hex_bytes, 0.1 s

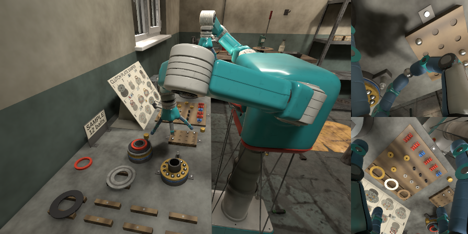R 163 214 992, 0 100 0, -12 0 -99, 126, tips 0 -72 123, 71 0 123, 0 71 123, -71 0 123. L -13 434 610, 9 100 1, -10 0 100, 8, tips 0 11 111, 87 0 116, 0 -11 111, -87 0 116. Camera 1366, 0 51 86, 100 -1 0

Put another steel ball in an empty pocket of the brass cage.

8008008008008008000008008008008008008008008008008008008008277377A880D7CF845FFF800800800800800800800800800800800800
